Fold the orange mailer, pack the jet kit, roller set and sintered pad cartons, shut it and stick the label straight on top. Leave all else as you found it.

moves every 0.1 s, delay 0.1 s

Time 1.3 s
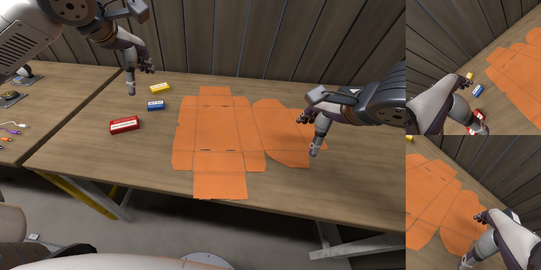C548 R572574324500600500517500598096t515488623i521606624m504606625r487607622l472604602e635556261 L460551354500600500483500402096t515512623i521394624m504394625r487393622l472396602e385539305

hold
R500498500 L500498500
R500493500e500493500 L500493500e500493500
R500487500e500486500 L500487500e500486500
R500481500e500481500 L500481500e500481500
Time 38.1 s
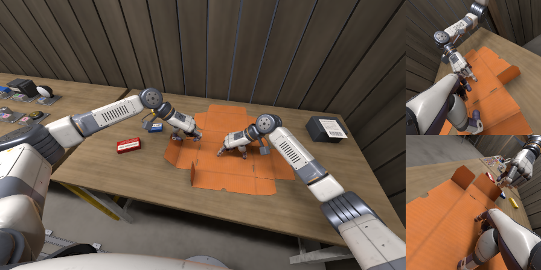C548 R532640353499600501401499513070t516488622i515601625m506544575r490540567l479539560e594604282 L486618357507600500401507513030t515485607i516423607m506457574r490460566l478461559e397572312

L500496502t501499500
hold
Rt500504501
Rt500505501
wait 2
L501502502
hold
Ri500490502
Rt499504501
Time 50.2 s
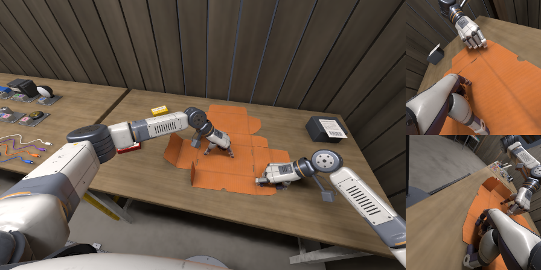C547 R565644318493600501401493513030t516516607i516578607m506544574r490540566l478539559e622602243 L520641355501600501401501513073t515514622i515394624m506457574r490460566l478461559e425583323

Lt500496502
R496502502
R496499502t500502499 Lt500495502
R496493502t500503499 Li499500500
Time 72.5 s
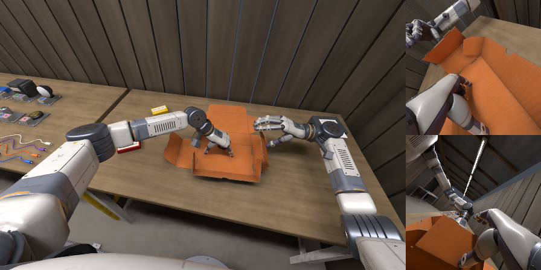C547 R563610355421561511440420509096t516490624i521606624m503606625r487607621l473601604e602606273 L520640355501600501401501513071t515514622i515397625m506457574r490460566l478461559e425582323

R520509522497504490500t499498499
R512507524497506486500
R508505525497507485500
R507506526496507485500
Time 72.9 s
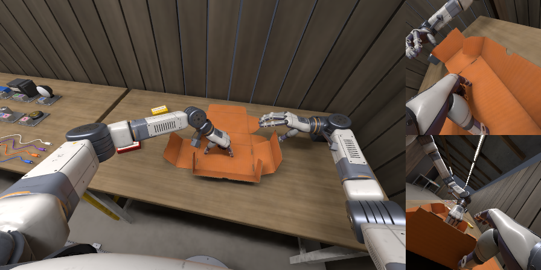C548 R570613364434574514428433517096t515488623i521606624m503606625r487607621l473601604e604599279 L520640355501600501401501513071t515513622i515397624m506457574r490460566l478461559e425582323

R507507527496507485500
R506507527496507486500
R506507528496507486500
R505507525497506487500 Lt500494501
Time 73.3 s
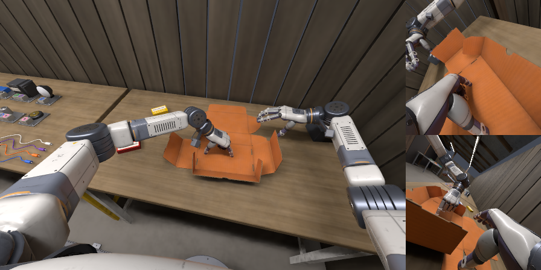C548 R574616375453587515418451529096t515488623i521606624m503606625r487607621l473602604e603591286 L520640355501600501401501513071t515514622i515397624m506457574r490460566l478461559e425582323

R503505516499503492500
R502503507500501497500
hold
hold
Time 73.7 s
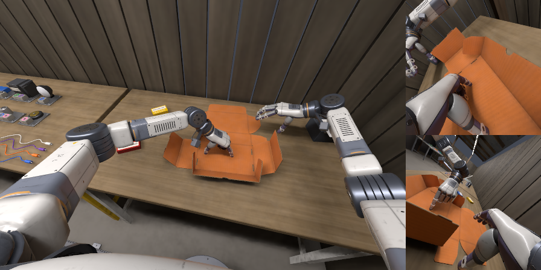C548 R575617379460591515415458531096t515488623i521606624m503606625r487607621l473602604e603589289 L520640355501600501401501513071t515513622i515397624m506457574r490460566l478461559e425582323

R500502501
hold
hold
Ri499500500m500499500
Ri498500500m500485500r500492502l499501500
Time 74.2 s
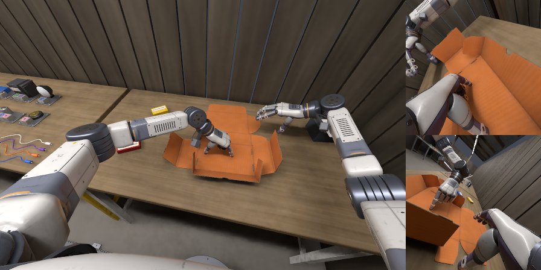C548 R575617378460591515415457531096t515488623i521606624m503606625r487607621l473602604e603589288 L520640355501600501401501513071t515513622i515397624m506457574r490460566l478461559e425582323

Ri496500500m501453485r500468498l501482506
Ri495500500m502445465r502441475l505451497
Rm502457453r503444449l507438471
Rm502481464r500468452l505458452
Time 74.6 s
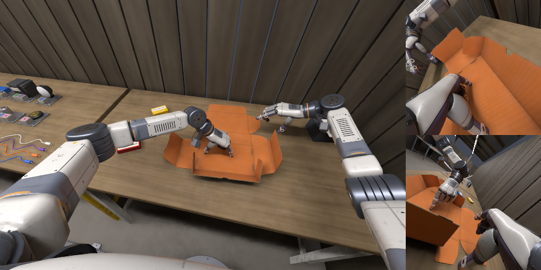C548 R575617378460591515415457531074t515488623i516605624m505549593r489548598l477553601e603589288 L520640355501600501401501513071t515513622i515397624m506457574r490460566l478461559e425582323

Rm501495482r500492472l502485462
Rr501499492l500500484
Rr501500498l501500497
Rr501500498l501500498
Rr500500498
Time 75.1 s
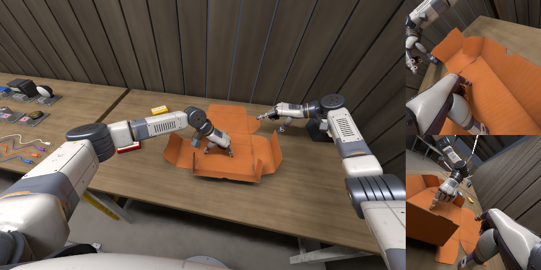C548 R575617378460591515415457531071t515488623i516604624m506544575r490540569l479538563e603589288 L520640355501600501401501513071t515513622i515397624m506457574r490460566l478461559e425582323

Rr500500498l500500498 Lt501495501
Rr500500498
Rl500500499
hold
Rl500501499
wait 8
R501507502499500497500t500515501i499491501
R500513501499500495500t500517499i499488501
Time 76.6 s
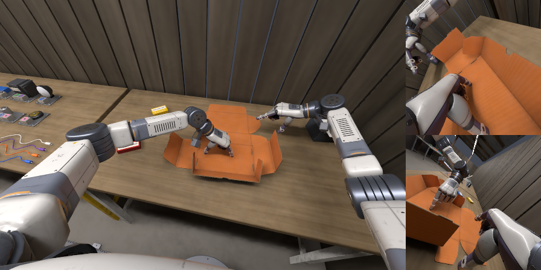C548 R575617378461591515415458531071t515488623i516604624m506544575r490540567l479539560e603589288 L520640355501600501401501513072t515513622i515397624m506457574r490460566l478461559e425582323

R500515500499500494500t500516496i500488501
R501515500499499494500t500512489i500495499
R500515501500499494500t501511485i500493491e503499498
R500515501500500494500t500505491i500491486e503500497
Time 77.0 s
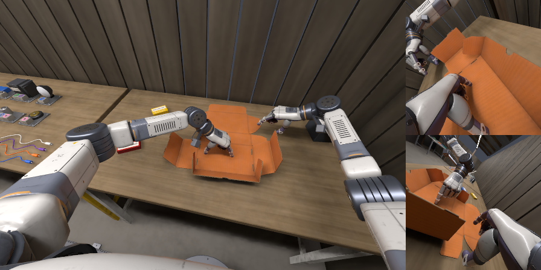C548 R575623378469594514411466531042t515510617i515590626m506544575r490540567l479539560e603589288 L520640355501600501401501513072t515513622i515397624m506457574r490460566l478461559e425582323

R501515500499500493500t500504493i501490483 Lt502495501
R501515500499500493500t500506497i501497502m500500499r500500499l500500499
R500515500500499494500t500502497i500502501l501500500
R500516500500499494500t500501501i500497498l501500500
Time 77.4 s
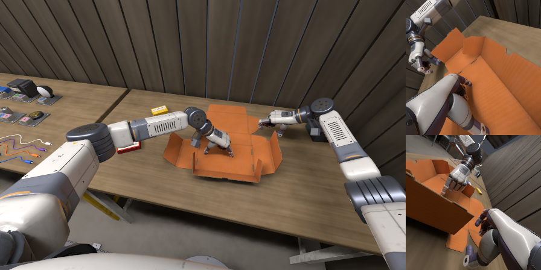C548 R575629377478597514408474531031t516516608i516579612m506544574r490540566l479539560e603590287 L520640355501600501401501513072t515513622i515397624m506457574r490460566l478461559e425582323

R500515500499500494500t500506500i501488490m500500498r500501498l500500498
R500515501499500494500t500499500i500498494m500500501r500501500l499500500
R500515501499500494500t500503498i500501502m500499500l499500500
R499515501500500494500t500496499i499505499m500500501r500500501l500500501
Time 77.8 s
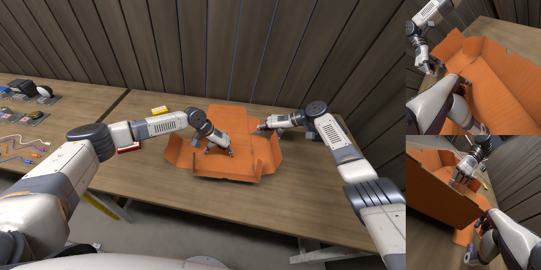C548 R576635376487598513406483530023t516520608i516572608m506544573r490541565l479539558e603591286 L520640355501600501401501513072t515513622i515397624m506457574r490460566l478461559e425582323

R498515501500499494500l501500501
R497515502499499494500i500501497
R497516502
R497516502
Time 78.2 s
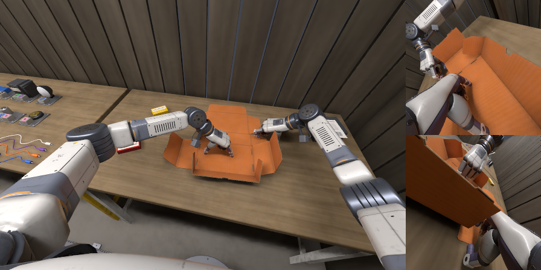C548 R575641376496599512405493530029t516517607i516577608m506544574r490541566l479539560e601593287 L520640355501600501401501513072t515513622i515397624m506457574r490460566l478461559e425582323

R496512502
R495505503
R493503503
R493503503 Lt502495501
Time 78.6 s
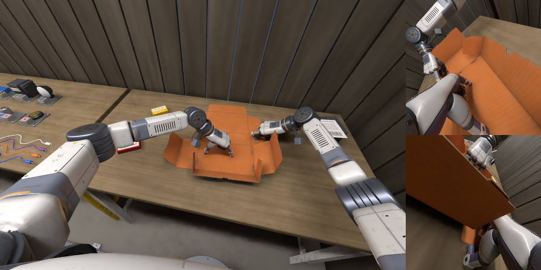C547 R573644377496599512405493530030t516516607i516577607m506544574r490541566l479539560e600594287 L520640355501600501401501513072t515513622i515397624m506457574r490460566l478461559e425582323

R494504502
R495503502
R496499502
R495494502
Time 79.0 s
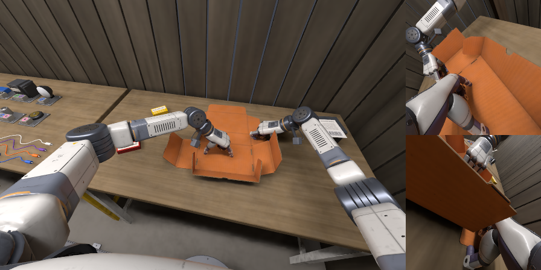C547 R572644377497599512405493530031t515514607i516578608m506544574r490541566l479539560e600594287 L520640356501600501401501513072t515514622i515397625m506457574r490460566l478461559e425582323

R493485503t501503499
R491478503500500500500
R487476503
R483478504t501504498
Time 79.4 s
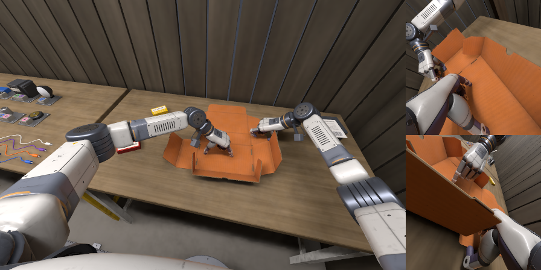C547 R570637377497599512405494530032t515514608i516578608m506544574r490541566l479539560e601592287 L520640355501600501401501513072t516514622i516398625m506457574r490460566l478461559e425582323

R479482505t502505498
R478486504 Li501511503
R484495503t501504498 Lt503495501
R494501503500500502500
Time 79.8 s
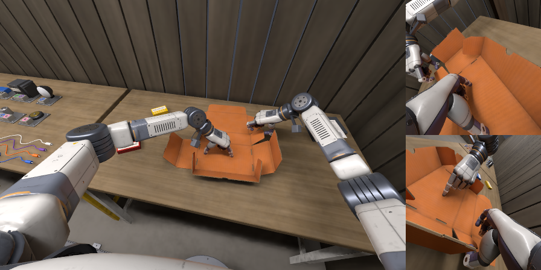C547 R564628378497599513405494530028t516518606i516578608m506544574r490541566l479539560e600590289 L520640356501600501401501513072t515514622i515398625m506457574r490460566l478461559e425582324

R509498502501500506500t501500499 Lt503495501
R521495501502499510500t501499500 Li501511502
R530510500502499508500t500497501
R531530498t499497501
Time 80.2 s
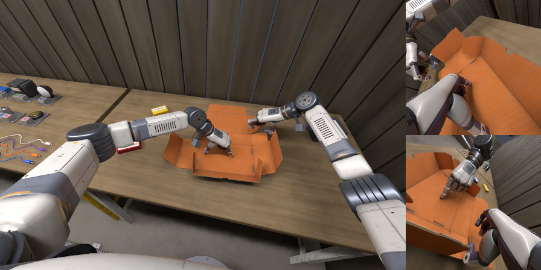C548 R569626378488598515405484528027t517519606i516578608m506544574r490541566l479539560e603591287 L520640355501600501401501514071t515513622i515397625m506457574r490460566l478461559e425582323

R519539499500500501500
R504534502
R490523503 Lt503495501
R483509505e496502501
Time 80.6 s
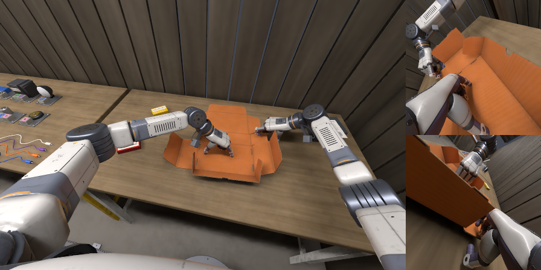C548 R574640377486598515406482528029t516517607i516578608m506544574r490541566l479539560e600594286 L520640355501600501401501514072t515514622i515397624m506457574r490460566l478461559e425582323

R481499505e498500502
R481492504
R478482504
R474475505
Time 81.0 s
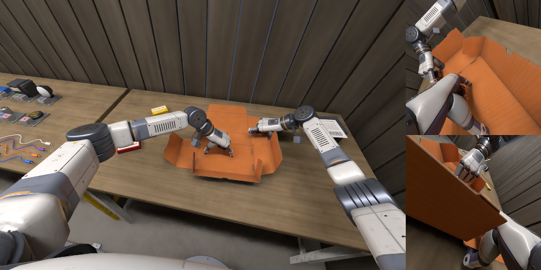C548 R566638378487598515406483528029t516516607i516578608m506544574r490541566l479539560e599594287 L520640355501600501401501514072t516514622i515397624m506457574r490460566l478461559e425582323

R467478507 Li502511503
R463488507
R461501507
R462513507 Lt503495501
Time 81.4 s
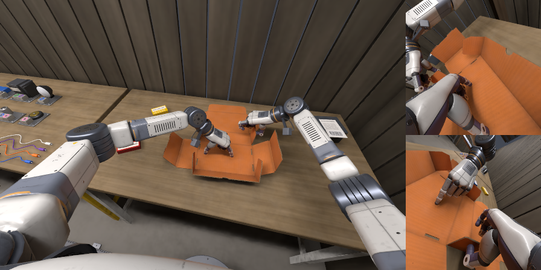C548 R551630380487598515406483528030t516516607i516578608m506544574r490541566l479539560e594594291 L520640355501600501401501514072t516514622i515397624m506457574r490460566l478461559e425582323

R468526506
R476532504
R488523503
R497507502
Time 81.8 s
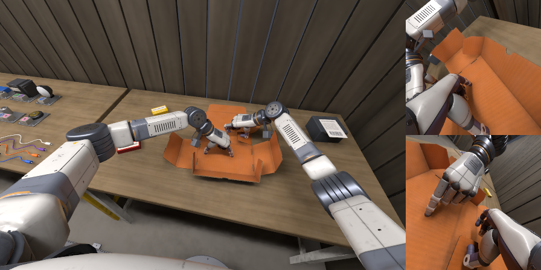C548 R538640381486598515406483528030t516516607i516578608m506544574r490541566l479539560e586597292 L520640355501600501401501514072t516513622i515397625m506457574r490460566l478461559e425582323

R504488501t500499500
R509474501
R515467501
R519470499
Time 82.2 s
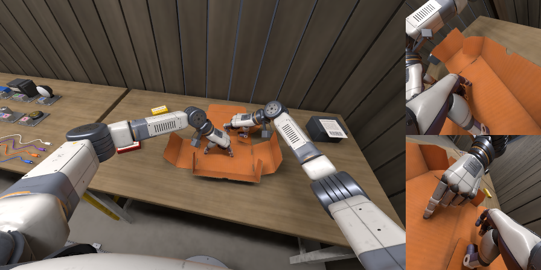C548 R540632381487598515406483528030t516516607i516578608m506544574r490541566l479539560e590595292 L520640355501600501401501514072t516513622i516397625m506457574r490460566l478461559e425582323

R524473499
R527478500499500500500
R527489506493501497500
R525500512488503494500
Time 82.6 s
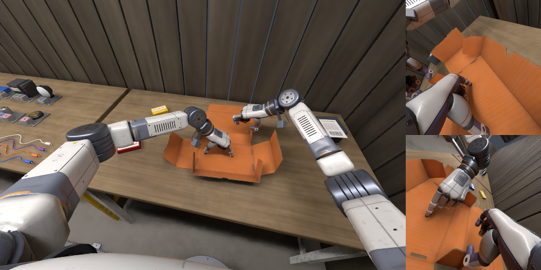C547 R551621380487598514406484529030t516516607i516578608m506544574r490541566l479539560e595589293 L520640355501600501401501514072t516513622i516397625m506457574r490460566l478461559e425582323

R523505515485503493500 Li501511503
R522506514486503493500
R513503509491502495500
R505502504
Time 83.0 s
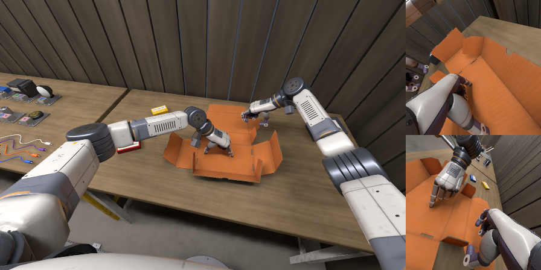C548 R561622384497600495406499535030t516516607i516578608m506544574r490541566l479539560e589577302 L520640355501600501401501514071t516513622i515397625m506457574r490460566l478461559e425582323

Li501511502
hold
Li501510502
hold
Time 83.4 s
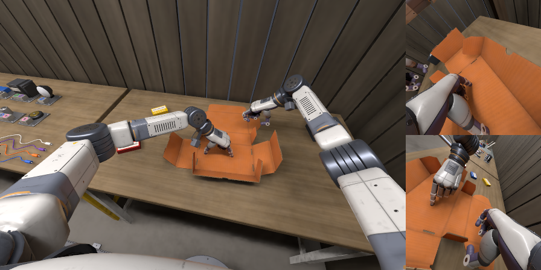C548 R561622385498600493406500535030t516516607i516578608m506544574r490541566l479539560e588577303 L520640355501600501401501514072t516514622i515397624m506457574r490460566l478461559e425582323

Li501512503
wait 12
R500509502t501503500i501495500
R500517501t501505499
R500520501i501495500
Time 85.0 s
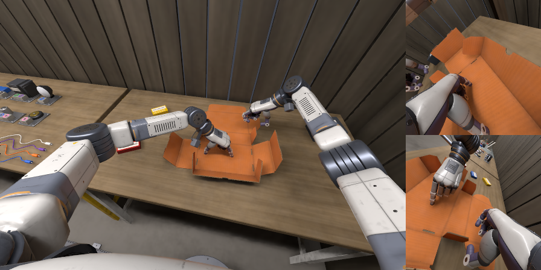C548 R561624385498600494406500535028t516517607i516575608m506544574r490541566l479539560e588577303 L520640355501600501401501514072t516514622i515397625m506457574r490460566l478461559e425582323

R500520501t500505500i500495500
R500519501t500503500i500495500
R500518501i500495500
R500512501t501501500i501495500
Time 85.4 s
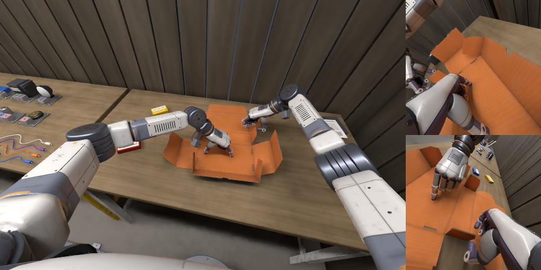C548 R561633384498600493406500535019t517523606i517568608m506544574r490541566l479539560e586580302 L520640355501600501401501514072t516514622i515397625m506457574r490460566l478461559e425582323

Rt501503500i501495500
Rt501504500i501495500
Rt500504500i500495500
Rt500504500i500495500
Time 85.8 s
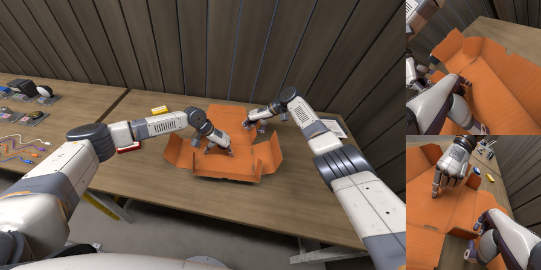C548 R561634384498600493406500535012t517526606i518562608m506544574r490541566l479539560e586581302 L520640355501600501401501514072t516514622i515397625m506457574r490460566l478461559e425582323

Rt500504500i500495500
Rt500504500i501495500
Rt500504500i500495500
Rt500504500i500495500 Li502511503
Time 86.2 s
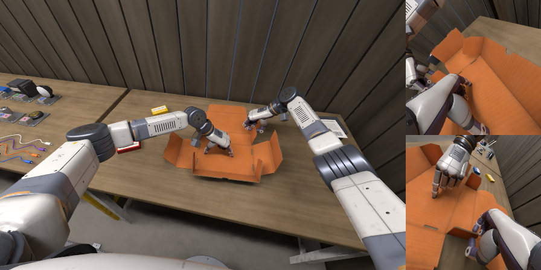C548 R561634384498600493406500535004t517531607i519557608m506544574r490541566l479539560e586581302 L520640355501600501401501514072t516514622i515397625m506457574r490460566l478461559e425582323

Rt500504500i500495500
Rt500504500i500496500
Rt500504500
Rt500504500
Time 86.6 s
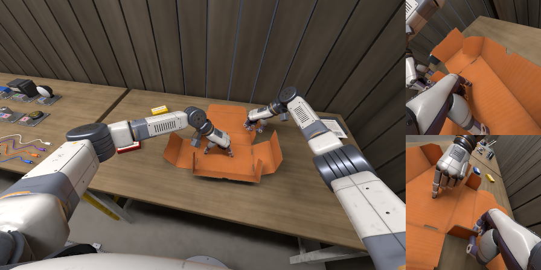C548 R561634384498600493406500535000t517536607i519552608m506544574r490541566l479539560e586581302 L520640355501600501401501514071t516514622i515398625m506457574r490460566l478461559e425582323

Rt500499499i500499499
Rt501505496i502493495m500500499r500500499l500500499
R500501501501499500500t502511492i503487491m500500497r500500497l500500497
R498495495505497499500t502516490i503485489e519510487 Li501511502
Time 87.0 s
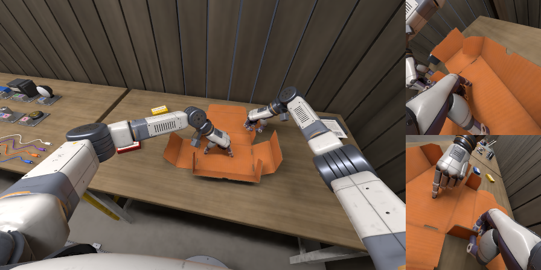C548 R561634384498600494406500534000t518537606i520551607m506544573r490541565l479539559e586581302 L520640355501600501401501514071t516514622i516397625m506457574r490460566l478461559e425582323

R496489488509496497500t502515491m500500497r500500497l501500497
R495487482512495496500t503516491i503484489m500500497r500500497l501501498
R494489479513494496500m500500497l501501498
R495491477513493497500t503517490i504484488m500500497r500500497l500500498
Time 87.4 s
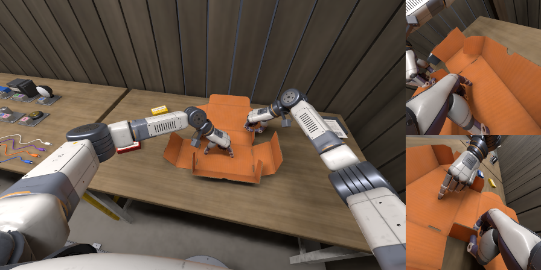C548 R559629377503599511404500527000t517537606i519550608m506544569r490540561l479540555e599589291 L520640355501600501401501514072t516513622i517397624m506457574r490460566l478461559e425582323

R495494475513493497500m500500497l500500498
R495499474513494497500i504484487m500500497r500500497l500500498 Li499512503
R496504473513495497500 Li498512503
R496509474512497498500m500500497r499501498l500501498
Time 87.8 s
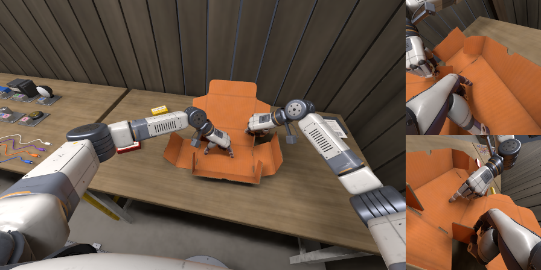C548 R558626369506595530402500520000t517537606i519551609m506544566r491540558l479540553e607594281 L520640355501600501401501514072t516513622i517397625m506457574r490460566l478461559e425582323

R496513476512499498500
R497518478513499497500
R497520480513499497500m500501499r500501499l500501499 Li498512502
R498517488508500498500
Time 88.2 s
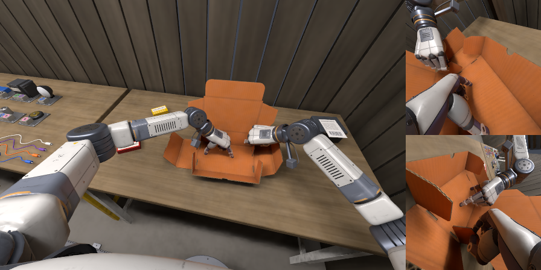C547 R556629359509587549402500518000t518537606i519551608m507544563r490541557l478541552e614599267 L520640355501600501401501514071t515513622i516397625m506457574r490460566l478461559e425582324

R500510498502500500500
Rr500502499
R500506502
hold
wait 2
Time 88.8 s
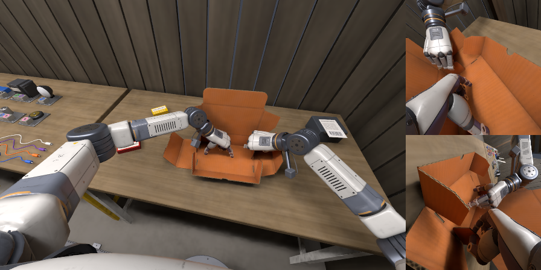C547 R556631357509584553402500518000t518537606i519551608m507545563r490543556l478542551e616601261 L520640355501600501401501514071t516513622i515397624m506457574r490460566l478461559e425582324

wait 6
Li500511503
hold
hold
Li500511502
hold
hold
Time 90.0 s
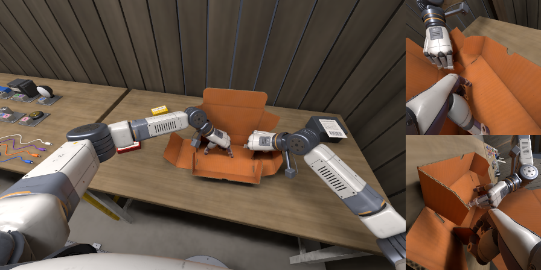C547 R556631357509584553402500518000t518537606i519551608m507545563r490543556l478542551e616601261 L520640355501600501401501514071t516513622i515398625m506457574r490460566l478461559e425582324

hold
hold
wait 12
L497493499
L496471497
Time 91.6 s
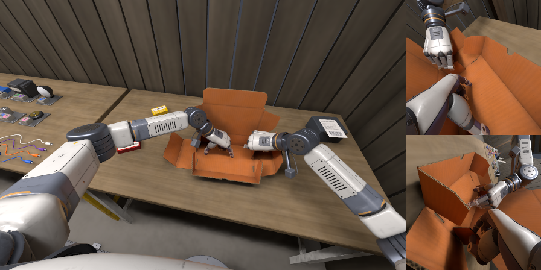C548 R556631357509584553402499518000t518537606i519551608m507545563r490543556l478542551e616601261 L519639354500600500401500514065t517510622i515403626m506457574r490460566l478461559e425581323

L497455497500500496500t500500501i500503501
L494454495501501491500t497503500i500490498e477486497
L486463494502501486500t497503500i500488497e467494489
L477472493502501483500i500490497
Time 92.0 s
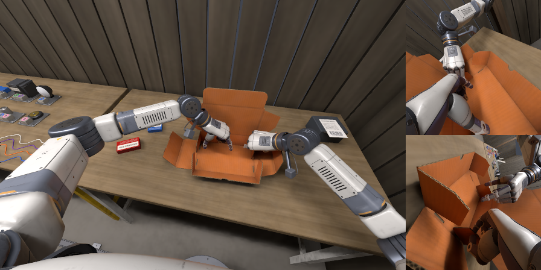C548 R556631357509584553402499518000t518537606i519551608m507545563r490543556l478542551e616601261 L517620352512599502402512515068t516511623i515399625m506457574r490460566l478461559e414576321

L469481492501502482500
L464486491502502482500
Rt502516491i504483486 L462491491502502482500
L462493491502502482500
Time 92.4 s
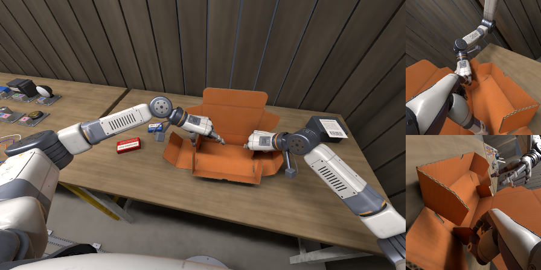C548 R556631357509584553402499518000t518537606i519551608m507545563r490543556l478542551e616601260 L503613347538592505409537518072t515512623i515395623m506457574r490460566l478461559e396580308

L462493491502502481500
L465493492501502483500e473506465
L478497495500502490500e485502480
L493500499500501496500e496501494
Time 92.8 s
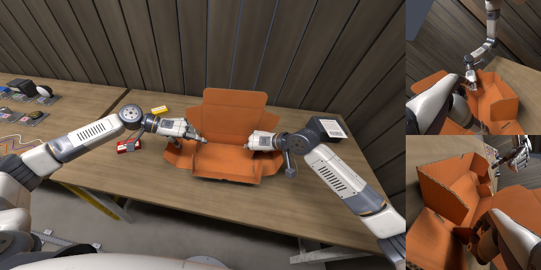C548 R556631357509584553402500518000t518537606i519550608m507545563r490543556l478542551e616601261 L490609344558581506420556522072t515512623i515395623m506457574r490460566l478461559e385583294

hold
hold
hold
hold
hold
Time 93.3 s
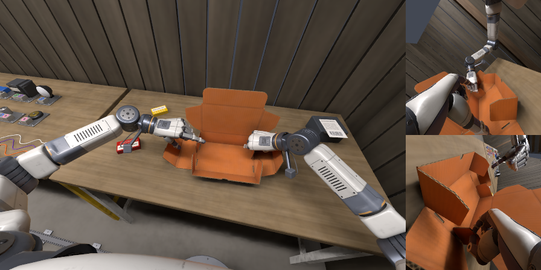C548 R556631357509584553402499518000t518537606i519550608m507545563r490543556l478542551e616601260 L490609344559581505421557522072t515512623i515395623m506457574r490460566l478461559e384583294

L500501500
hold
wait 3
Lt505497501i501497499m500500501
Lt532478502i503488495m499501515r500501505l500500501
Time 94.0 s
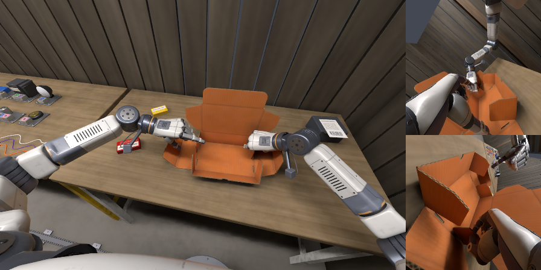C548 R556631357509584553402499518000t518537606i519550608m507545563r490543556l478542551e616601260 L490609343559581505421557522071t516512623i515394623m506457574r490460566l478461559e384583294

Lt556447490i506478489m498471545r498491534l500500516
Lt554421470i509468477m498419544r494449554l493478540
Lt519411454i509477482m499398515r493405532l481436537
Lt486430460i506487488m500422487r493405497l479423513
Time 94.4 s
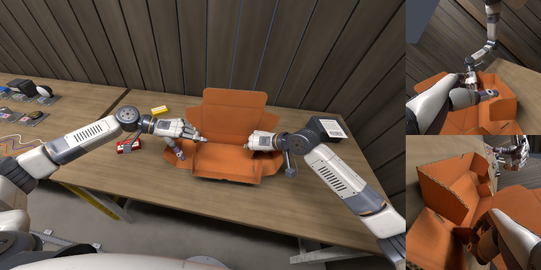C548 R556631357509584553402499518000t518537606i519550608m507545563r490543556l478542551e616601260 L490609343559581505420557522046t580436598i524365606m504386625r484414622l473440600e384583294

Li503494493r498442477l486441489
Lt485486493i501495494m500489491l497476487
Lt492496499m500493494r501495494l502491492
L500508502t497498499m500495495l501495494
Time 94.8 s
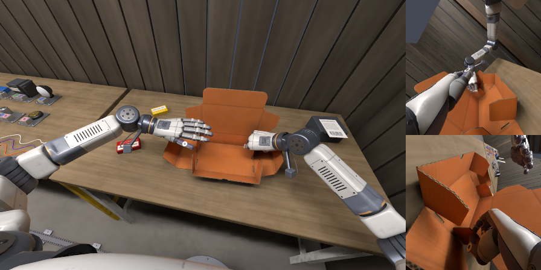C548 R556631357509584553402499518000t518537606i519550608m507545563r490543556l478542551e616601260 L490609343559581505421557522027t558398575i526361602m504351606r482357599l459382590e384583294

L500523504i500496496
L500534505
L500536504t501500500
L500536504i500497496l500500501e508513498
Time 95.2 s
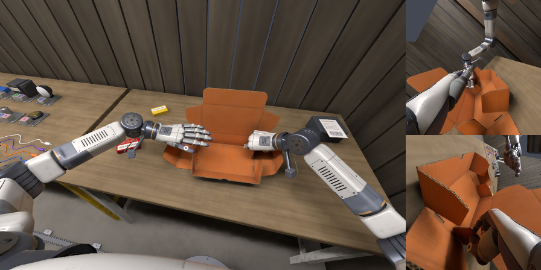C548 R556631357509584553402499518000t518537606i519550608m507545563r490543556l478542551e616601260 L490622345559581505421557522028t556396574i526358599m504347602r483356597l460378585e387589293

L499536505t501501500e508512499
L499530504l500500501
L500519503t499500500
L501512503i501497496l500500499
